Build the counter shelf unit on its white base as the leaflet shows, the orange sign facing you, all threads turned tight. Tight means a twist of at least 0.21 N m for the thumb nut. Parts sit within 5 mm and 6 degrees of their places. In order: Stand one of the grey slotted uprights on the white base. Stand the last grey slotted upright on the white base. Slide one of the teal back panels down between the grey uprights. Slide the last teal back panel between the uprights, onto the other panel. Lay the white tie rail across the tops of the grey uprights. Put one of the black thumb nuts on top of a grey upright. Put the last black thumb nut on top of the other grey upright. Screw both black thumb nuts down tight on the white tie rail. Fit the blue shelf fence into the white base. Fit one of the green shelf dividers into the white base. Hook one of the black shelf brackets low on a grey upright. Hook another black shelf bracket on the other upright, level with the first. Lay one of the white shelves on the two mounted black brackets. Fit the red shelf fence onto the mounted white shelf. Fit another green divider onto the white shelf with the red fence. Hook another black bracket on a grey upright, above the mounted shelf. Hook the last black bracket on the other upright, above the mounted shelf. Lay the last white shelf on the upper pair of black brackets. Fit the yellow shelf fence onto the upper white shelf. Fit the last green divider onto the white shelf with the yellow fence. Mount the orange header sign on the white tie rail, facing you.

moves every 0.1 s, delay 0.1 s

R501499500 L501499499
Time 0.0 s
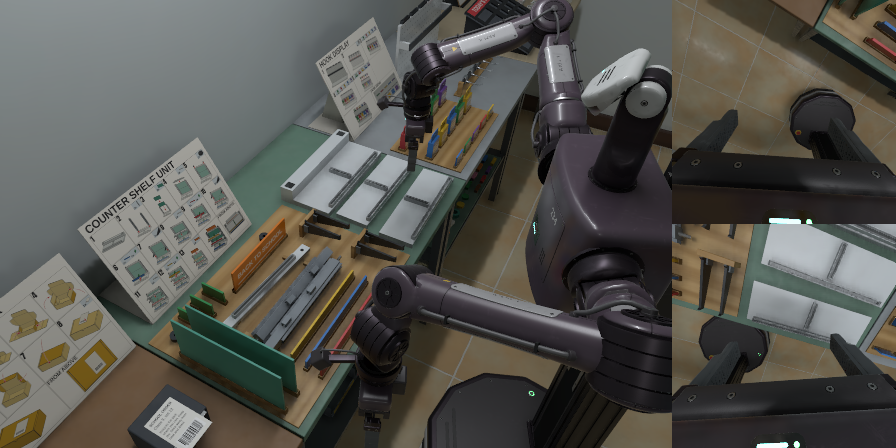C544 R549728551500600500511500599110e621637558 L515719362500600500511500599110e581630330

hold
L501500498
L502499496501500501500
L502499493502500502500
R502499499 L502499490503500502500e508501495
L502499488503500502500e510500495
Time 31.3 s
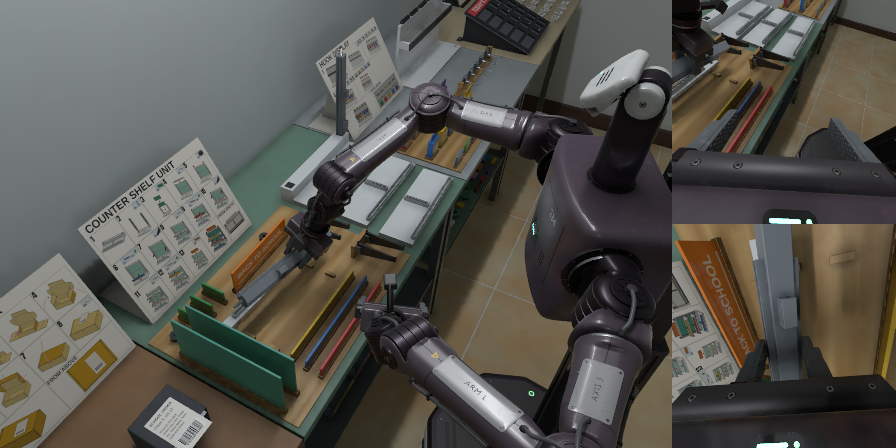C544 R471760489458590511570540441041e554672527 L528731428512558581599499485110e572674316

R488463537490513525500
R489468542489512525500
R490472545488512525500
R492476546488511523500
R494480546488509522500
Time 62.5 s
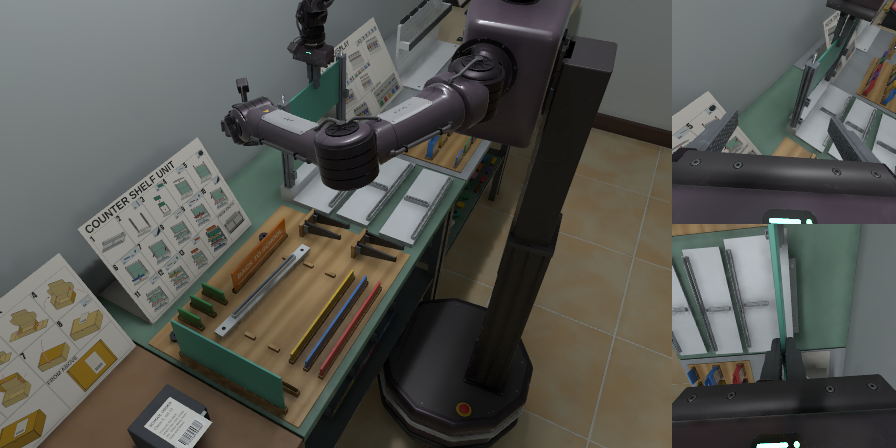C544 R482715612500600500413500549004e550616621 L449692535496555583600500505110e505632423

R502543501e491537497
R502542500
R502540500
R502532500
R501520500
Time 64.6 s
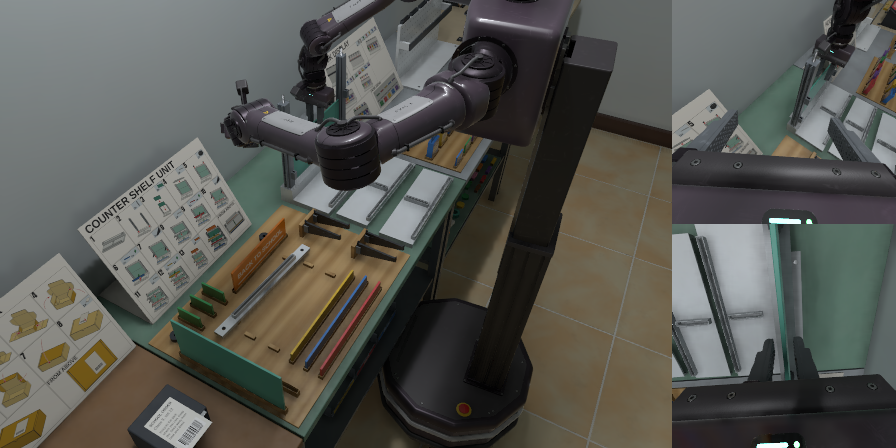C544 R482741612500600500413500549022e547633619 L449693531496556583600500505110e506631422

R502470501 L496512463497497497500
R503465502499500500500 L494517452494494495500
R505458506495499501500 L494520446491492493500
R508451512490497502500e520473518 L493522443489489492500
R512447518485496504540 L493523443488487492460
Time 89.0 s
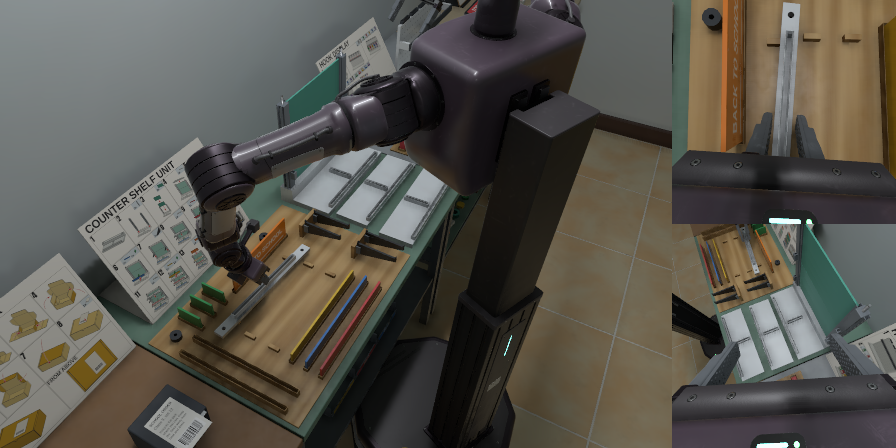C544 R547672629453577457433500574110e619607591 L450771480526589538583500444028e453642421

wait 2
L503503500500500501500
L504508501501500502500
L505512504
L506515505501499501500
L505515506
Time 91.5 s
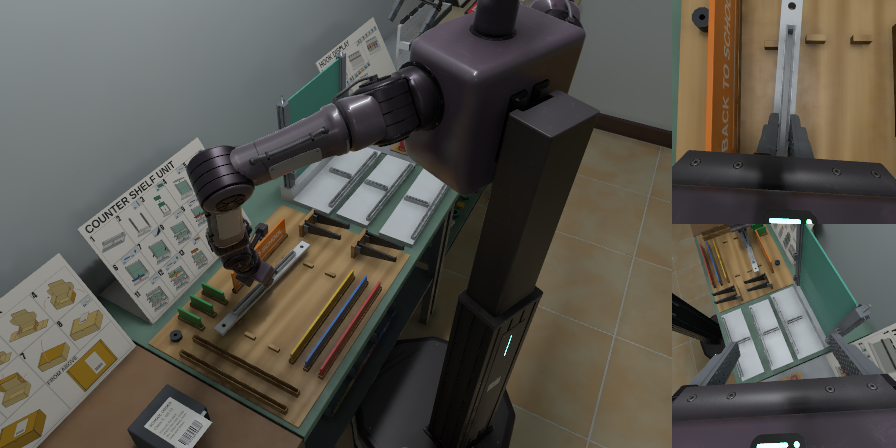C544 R547672629453577457433500574110e619607591 L453776484523589539583503445012e452645425

L517456512496505494500
L523453520496507493500
L526451528496507493500
L526452534496506494500
L525455537497506496500e490495519
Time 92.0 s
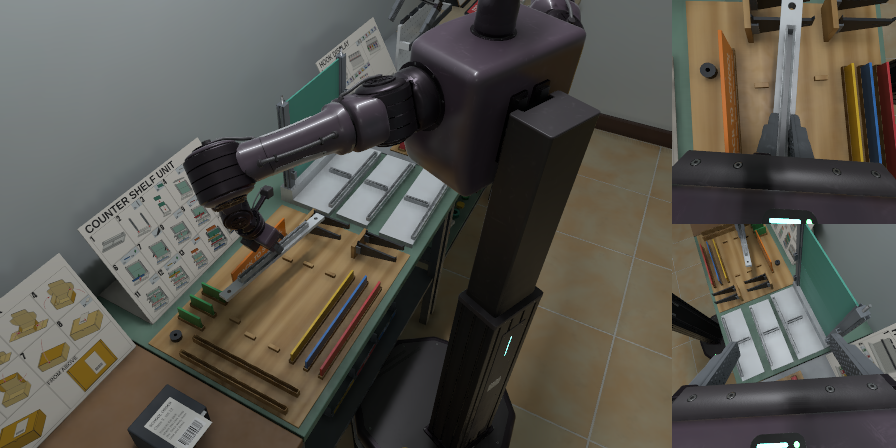C544 R547672629453577457433500574110e619607591 L462752492535588531577492437012e454637418

L524457540499505497500
L522458543500504498500
L522461543501503499500
L520461545502502500500
L519462547502501501500
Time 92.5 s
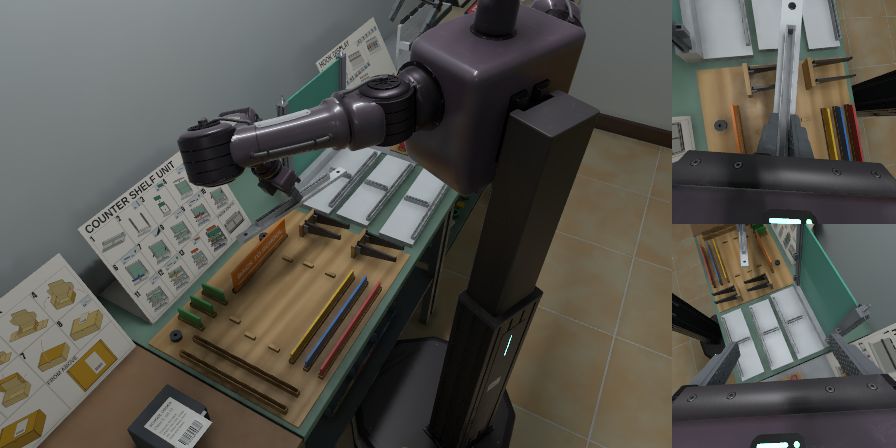C544 R547672629453577457433500574110e619607591 L474729515541587526572487431012e449635429

L518463548502501502500
L517464548503500503500e493490541
L515465550504499504500e497487543
L514466550505499504500
L514467551505498505500
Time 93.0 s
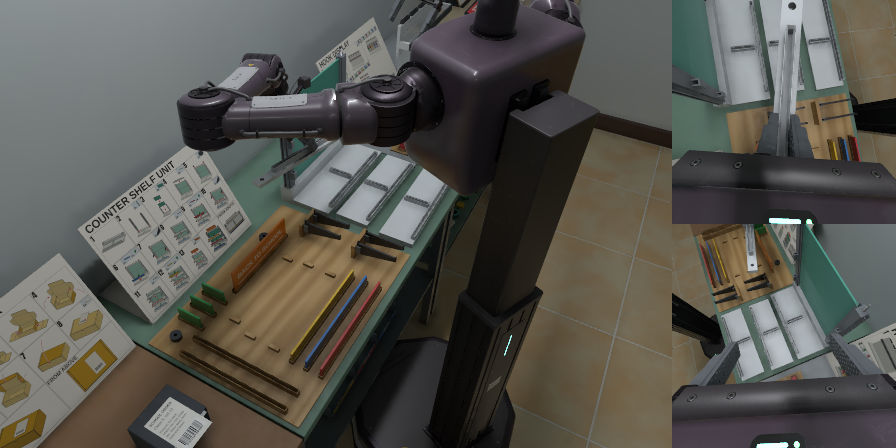C544 R547672629453577457433500574110e619607591 L484707545536588530572494431012e445629454

L512469552505497506500
L510469554506497507500
L509471554506496507500e513484547
L508472555506495508500
L505474556507494509500
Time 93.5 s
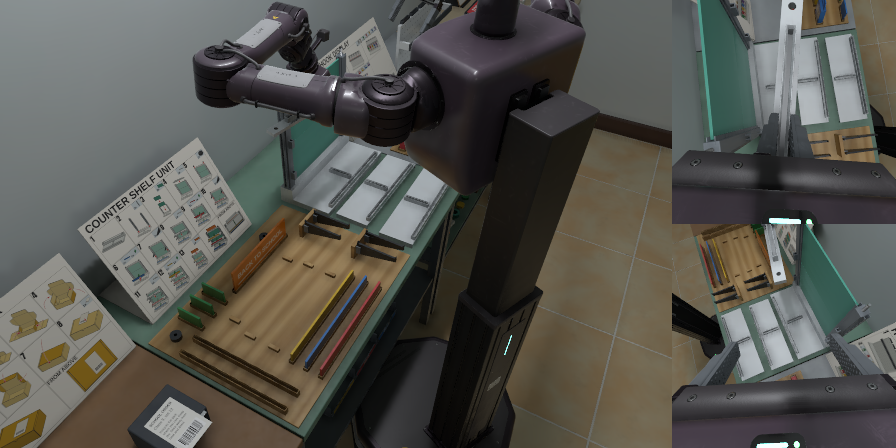C544 R547672629453577457433500574110e619607591 L489693572525588539575508435012e449623474

L503478556508493510500
L498486552508492510500
L494493547507492510500
L490502537507492509500e522500530
L487509526506494507500e516503521
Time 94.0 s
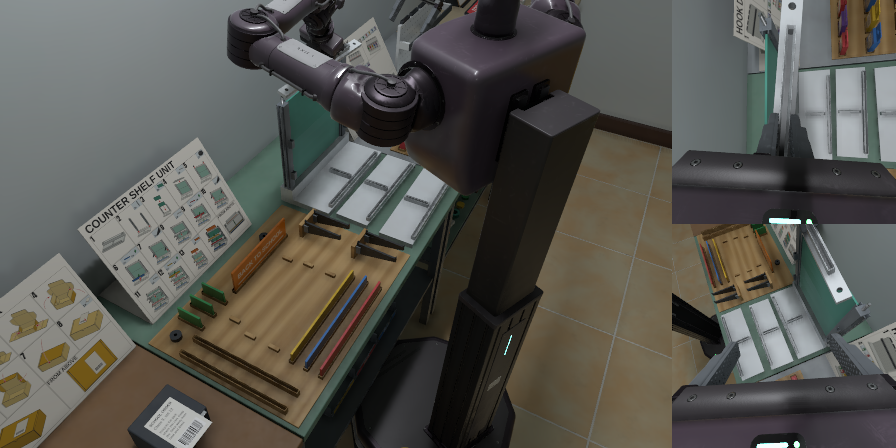C544 R547672630452577457433500574110e619607591 L490684603503586552580529447012e461618497

L488510515504496505500
L491508506
L495505501
hold
hold
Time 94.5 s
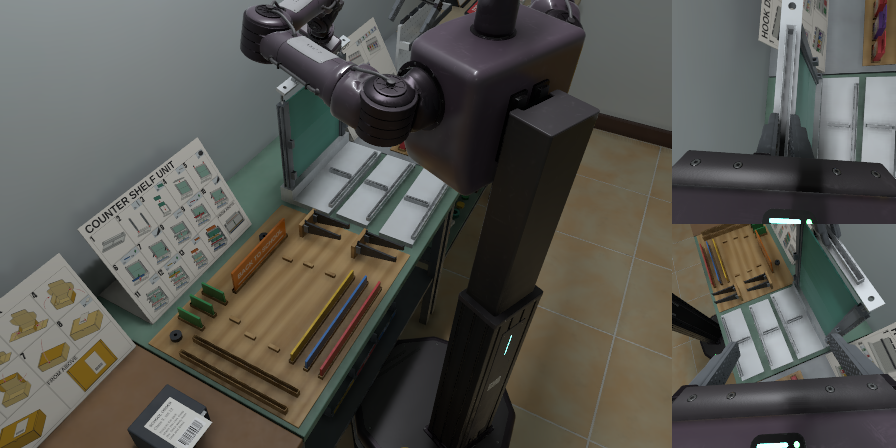C544 R547672629453577457433500574110e619607591 L485688612493582556580538454012e465620503

L500499497
hold
L498502499
L497505500
L498508499
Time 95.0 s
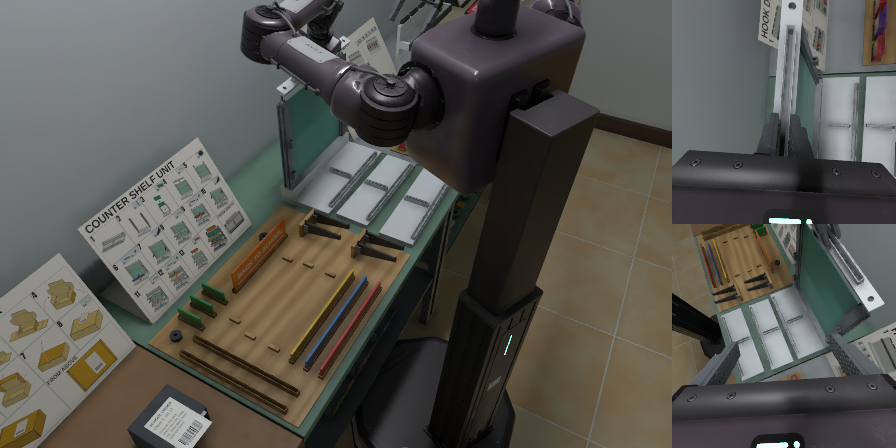C544 R547672629452577457433500574110e619607591 L484689613493582556580538454012e465620503

L499508499
L498505499
L497502500500500499500
L496501500
L495500501499500499500
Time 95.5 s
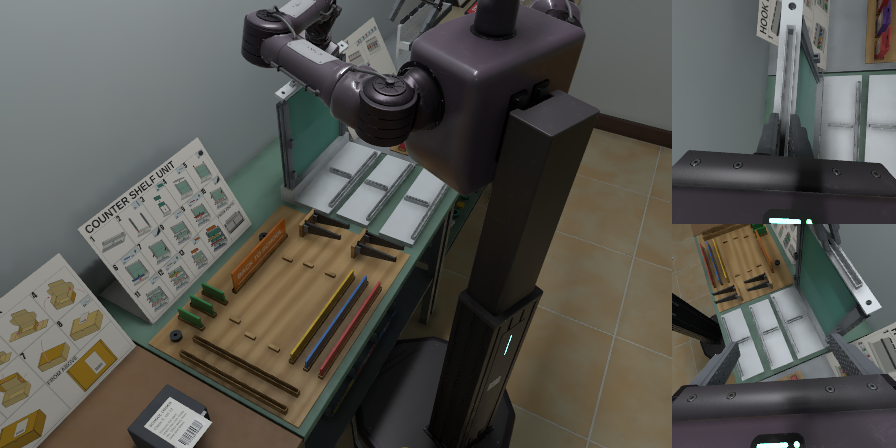C544 R547672629452577457433500574110e619607591 L483693613493583556581537454012e466622503

L494500501499500498500
L496500500498500497500
L497499499496500493500
L497499499494500489500
L498500499493500487500
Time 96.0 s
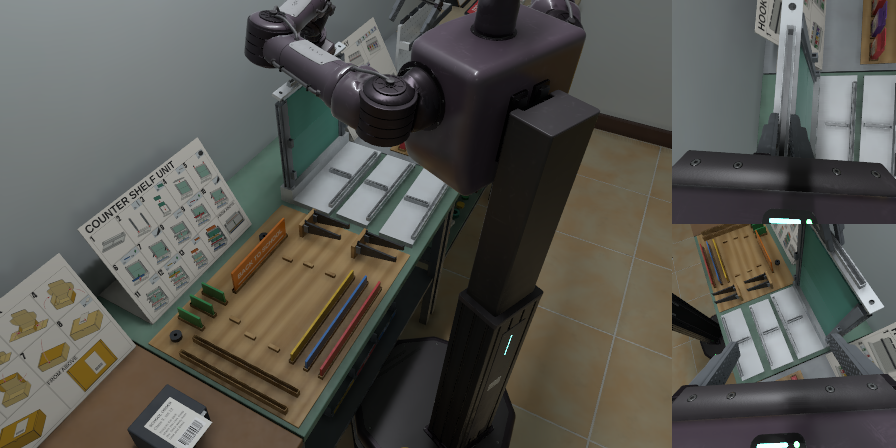C544 R547672629452577457433500574110e619607591 L481693614501586551584527452012e467623506

L500500498493500488500
L502500497494500489500
L503500496496500491500
L502500496498500495500
hold
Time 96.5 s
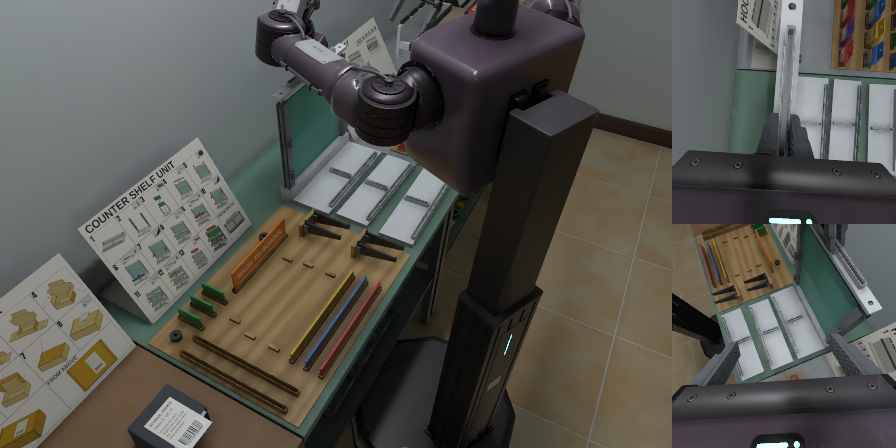C544 R547672630453577457433500574110e619607591 L482694614519589542587504451012e471625509

hold
hold
hold
hold
L500499496
L499499495
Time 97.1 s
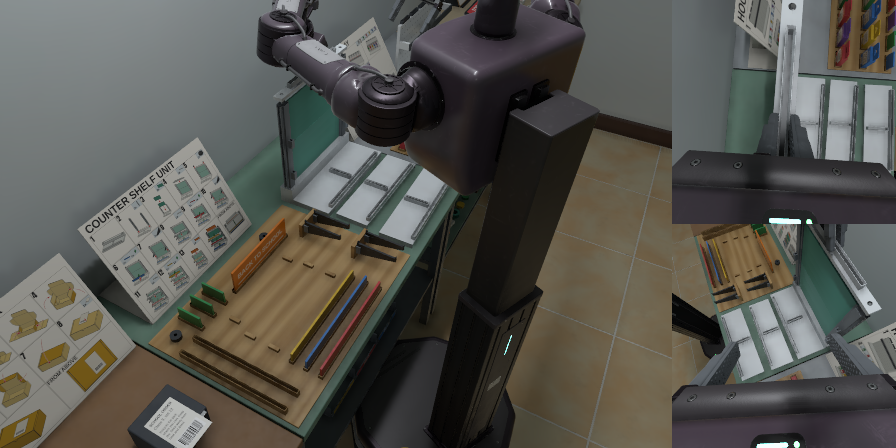C544 R547672630452577457433500574110e619607591 L482694614519589541587504451012e471625509

hold
hold
hold
L501501497499500499500
L502503497498500498500
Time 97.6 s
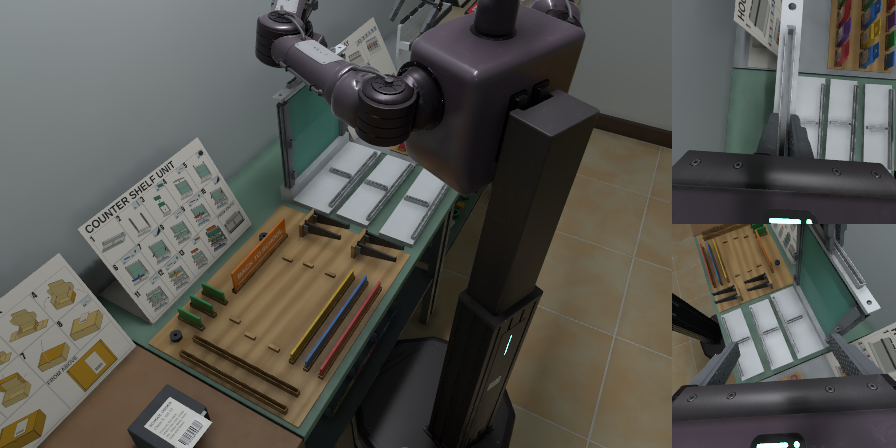C544 R547672629453577457433500574110e619607591 L482694614520589541587503451012e471625509

L501506498499501498500
L501508498500501498500
L500507497500500499500
L500505496
hold
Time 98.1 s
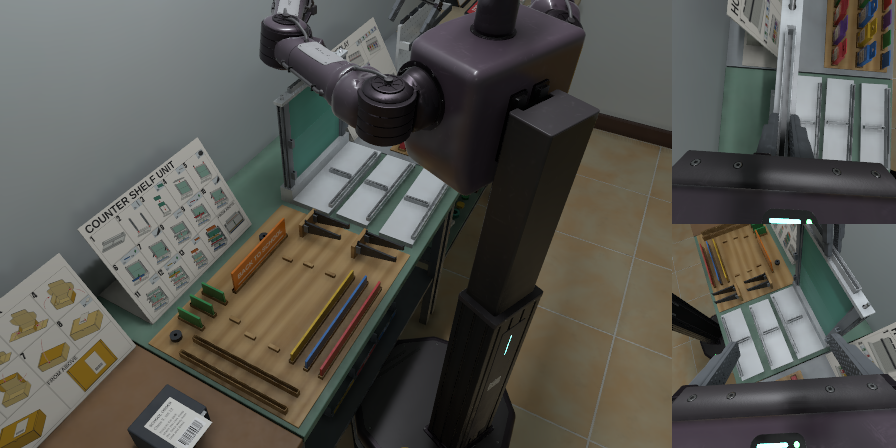C544 R547672630453577457433500574110e619607591 L482698614523589540587500450012e473627511

hold
L500501497
hold
hold
hold
L500501498
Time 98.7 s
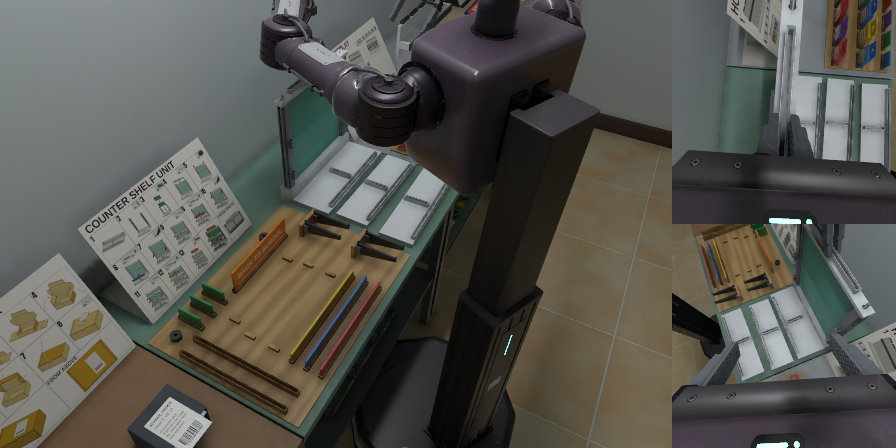C544 R547672629452577457433500574110e619607591 L482698614523589540587500450012e473627511

L501501499
hold
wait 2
L500499497
hold
hold
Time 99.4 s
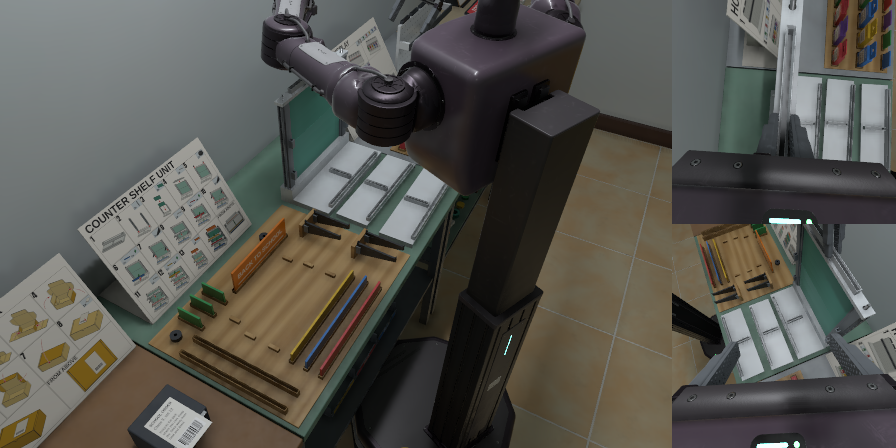C544 R547672630453577457433500574110e619607591 L482698614523589540587500450012e473627511

hold
L500499497500500500516
hold
hold
hold
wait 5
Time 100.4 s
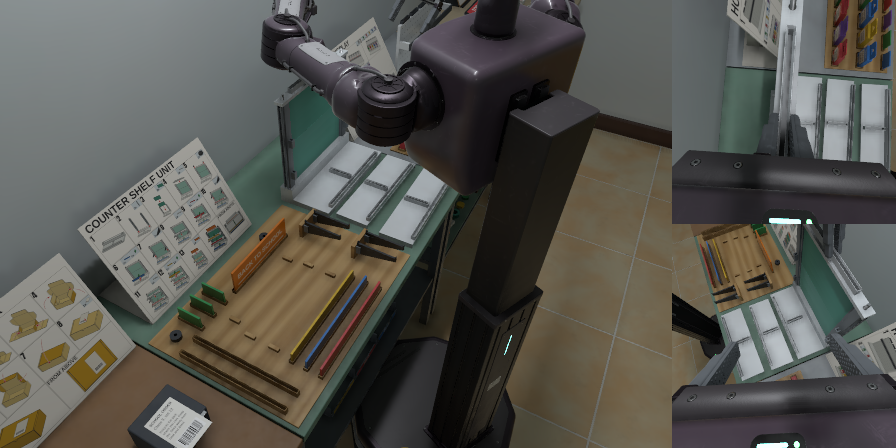C544 R547672630452577457433500574110e619607591 L482698614523589540587500450025e473627511

hold
L500498497
L499495495
L498489491
L495481488
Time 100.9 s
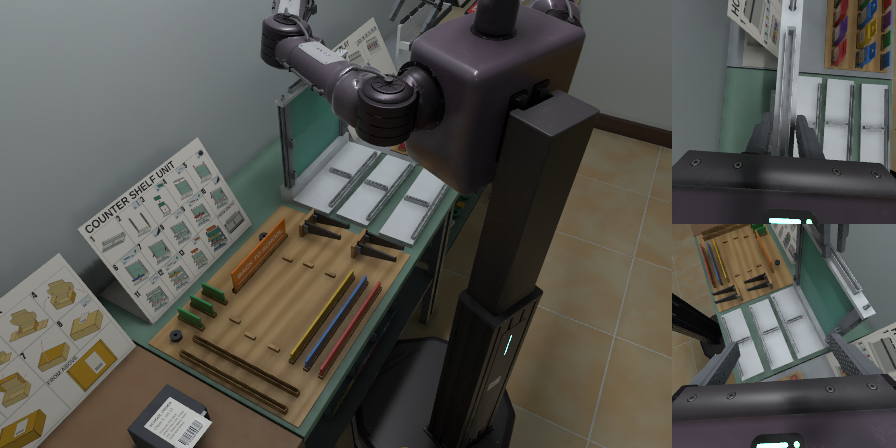C544 R547672630452577457433500574110e619607591 L482697614523589540587500450028e472626510

L492476484
L488476478499500500500
L482480470498500501500
L474486460497499501500
L469493450497499501500
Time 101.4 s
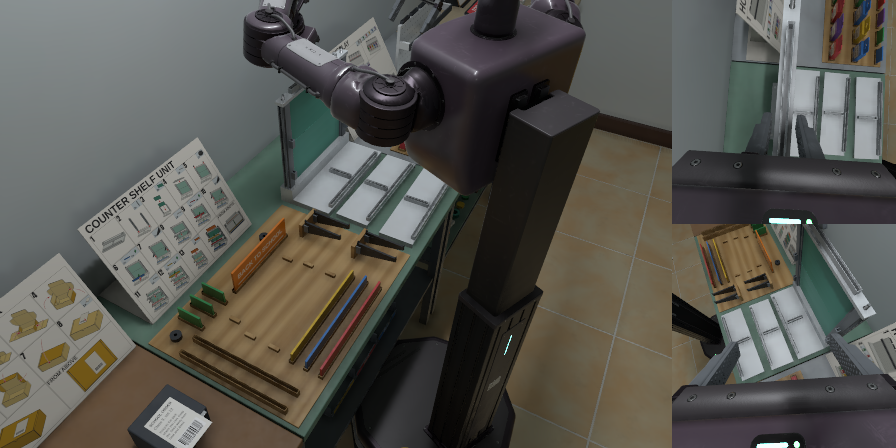C544 R547672630452577457433500574110e619607591 L475685602521590538587500450028e461621498

L466500446496499501500e475496461
L466505444496498501500
L468510444495498501500
L468513444495498501500
L469515445495498501500
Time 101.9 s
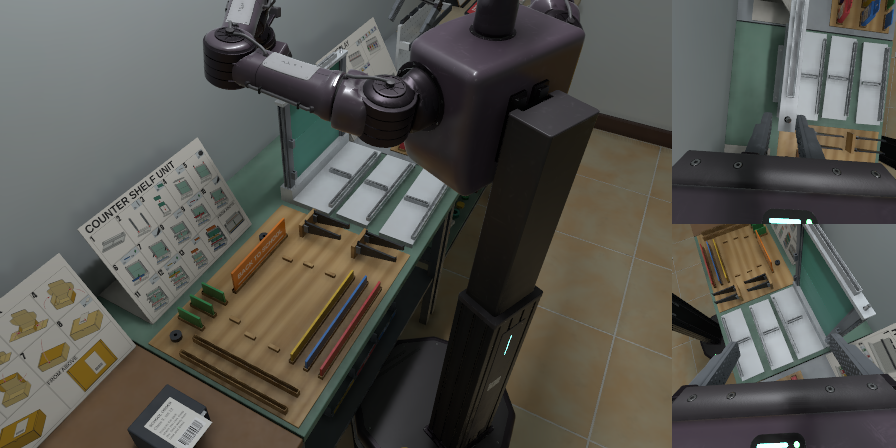C544 R547672629453577457433500574110e619607591 L458687576518593533588499453028e450621478

L470518444495498501517
L471519444495498502500
L472520444495498502500e496504465
L473521445496498502500
L474522446496497502500
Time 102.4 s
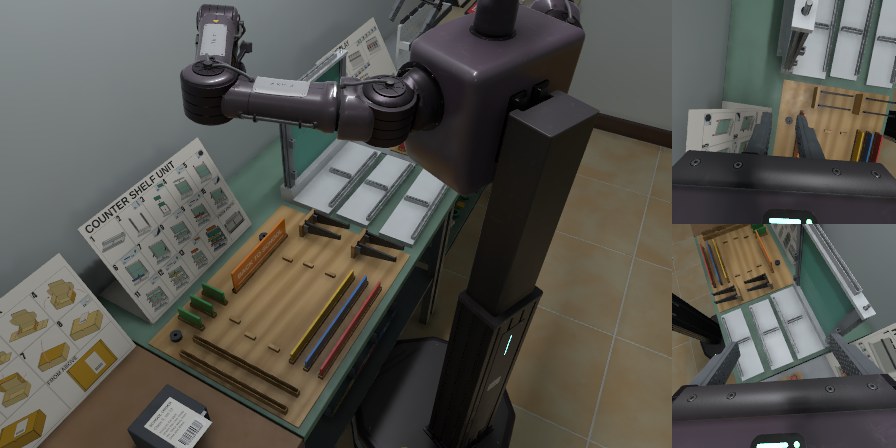C544 R547672629453577457433500574110e619607591 L442697546515596525590498457028e446624455

L475525446495497502500
L475526446495497502500
L476527446495497502500
L477528447495497502500
L478529448495497502500
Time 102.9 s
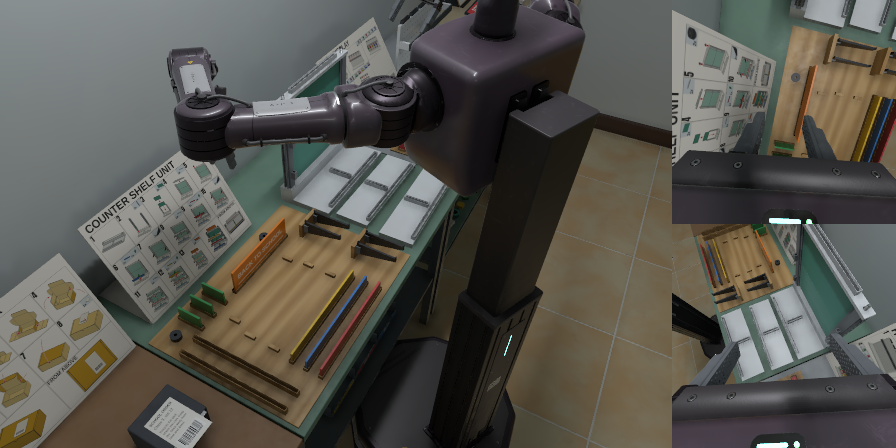C544 R547672629453577457433500574110e619607591 L428711516510598518593497462045e447629435

L479530448495497503500
L479532449496497503500
L480534449496497502500
L481535450496497502500
L483537452496497503500
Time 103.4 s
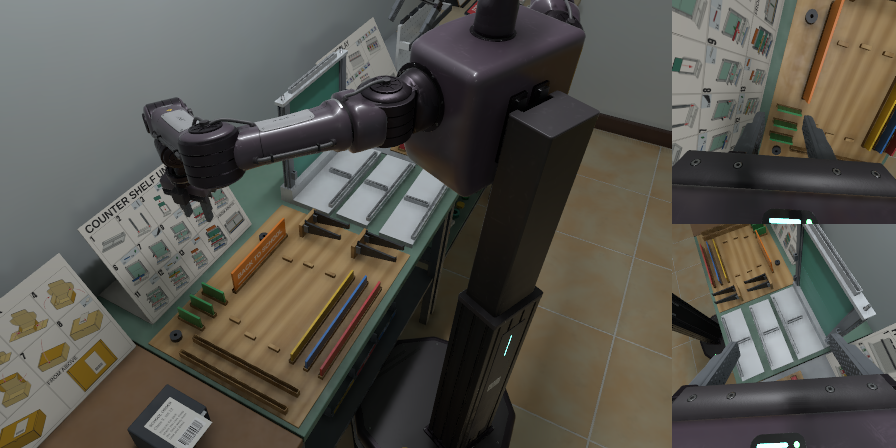C544 R547672629453577457433500574110e619607591 L415731485505599509595498468045e452634422

L484539453496497503500e499503499
L485541455496497502500
L485542458497497502500
L487544459497498502500
L488544461498498502500
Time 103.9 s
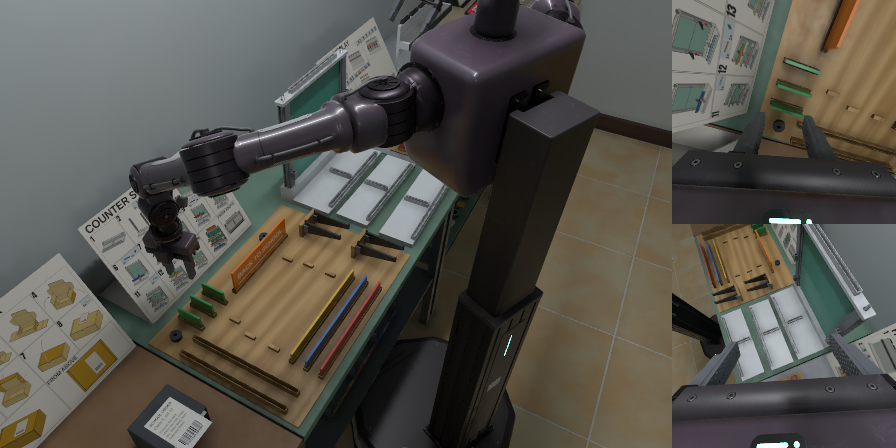C544 R547672629453577457433500574110e619607591 L406754460502600502596499474045e451638424

L490542466
L493537472499499501500
L495528480
L498518488500500501500
L499509493
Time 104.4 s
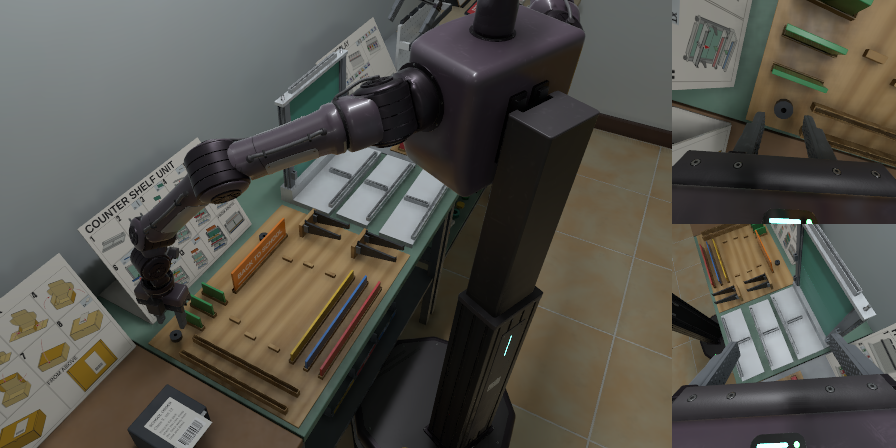C544 R547672629453577457433500574110e619607591 L401773445501600500597499475045e450647431

L500503497
hold
hold
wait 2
L502498500
L502498501
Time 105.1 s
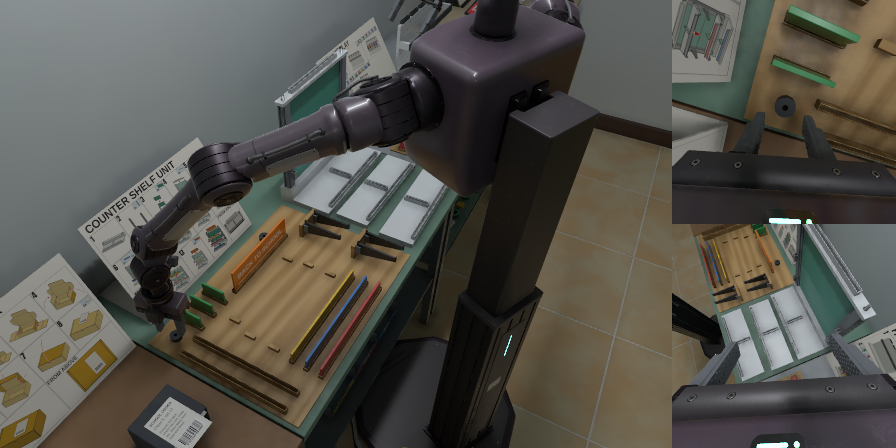C544 R547672629453577457433500574110e619607591 L400776443500600500597500475045e450649432

L502498501
hold
hold
L502502501500497500500
L502506502500495500500
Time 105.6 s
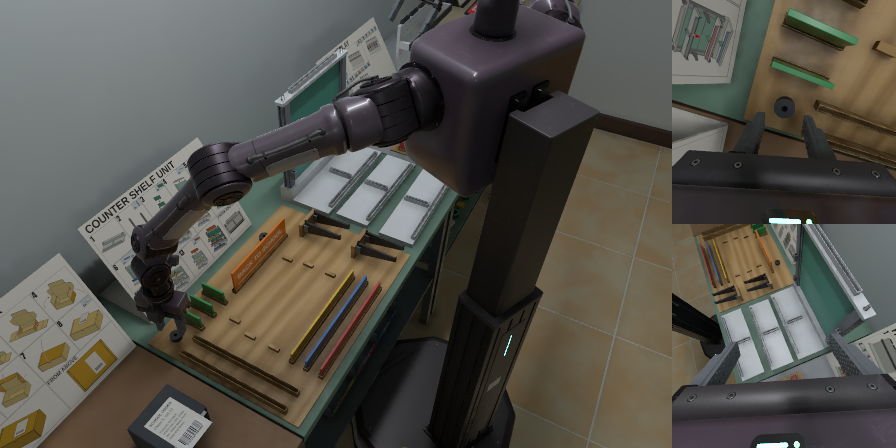C544 R547672629453577457433500574110e619607591 L400776443500600500597500475045e450649432

L502511502500494500500
L502515502500493500500
L502516501
L501514500
L501509500
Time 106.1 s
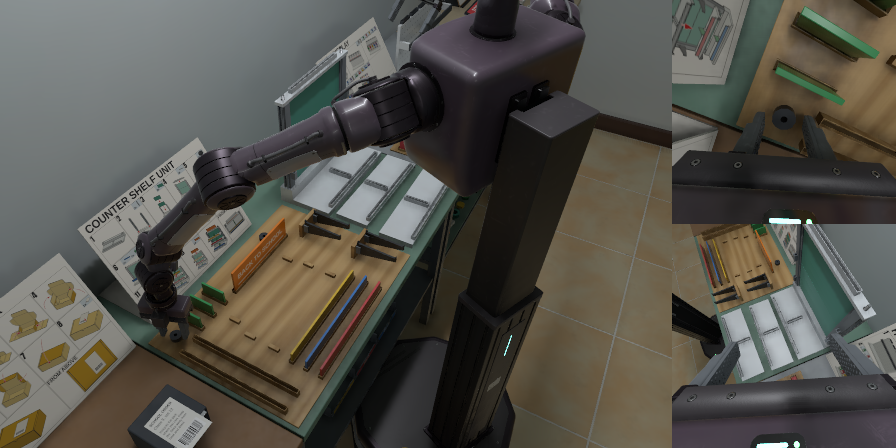C544 R547672629453577457433500574110e619607591 L401784444500600500599500485045e451657437

L501505500
L501502499
hold
hold
L501498500500500500460
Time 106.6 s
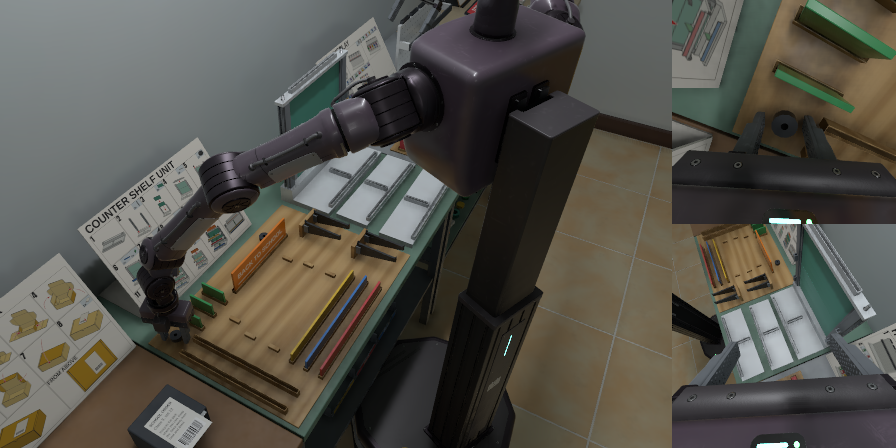C544 R547672629453577457433500574110e619607591 L401786444500600500599500485045e452659438

L501498500500500500460
L502499500500500500460
L502499500
L502499500500500500462
hold
L501498499
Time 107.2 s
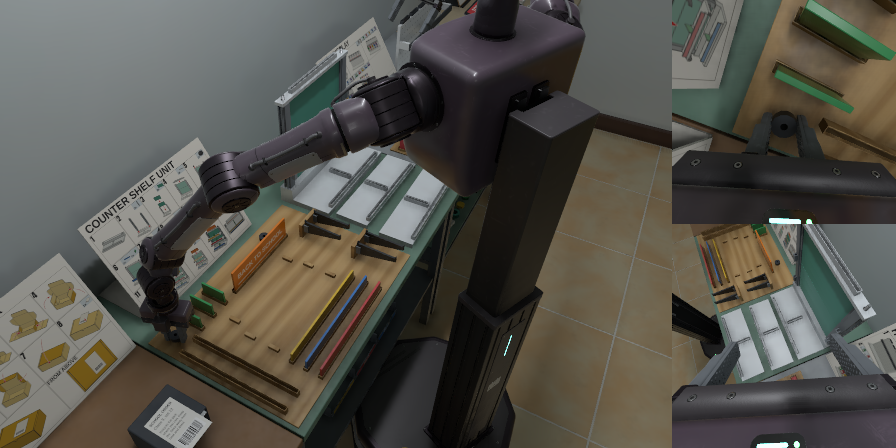C544 R547672629453577457433500574110e619607591 L401786444501600500599499485028e452659439

hold
hold
L501499500
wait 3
L502493500
L501487500
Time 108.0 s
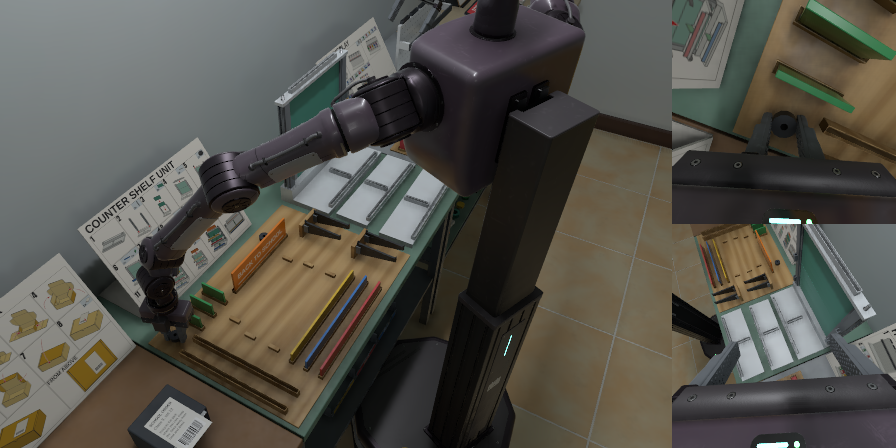C544 R547672629453577457433500574110e619607591 L401786444501600500599499485028e452659439

L501480499
L502473500e496476488
L503462502500499501500e496468482
L506454506
L510448512499499500500
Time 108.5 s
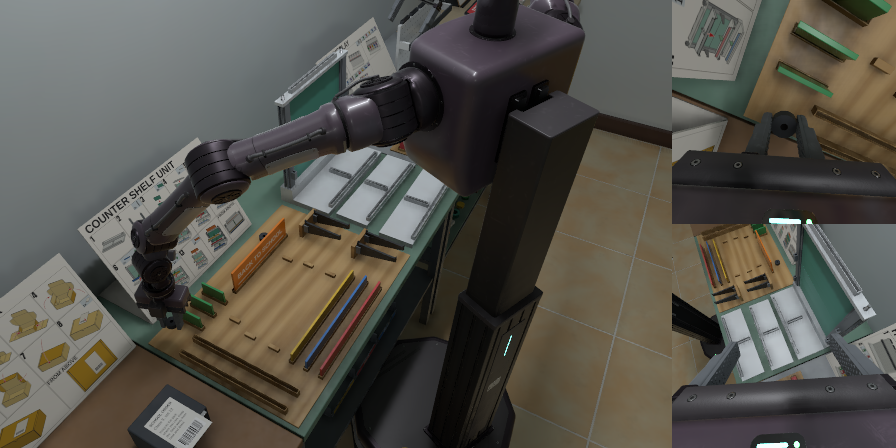C544 R547672629453577457433500574110e619607591 L401771445499600500599501486028e450646431

L514445519499498500500
L518449528499497500500
L522456536498495501500
L526465543498494501500
L528471548498493502500
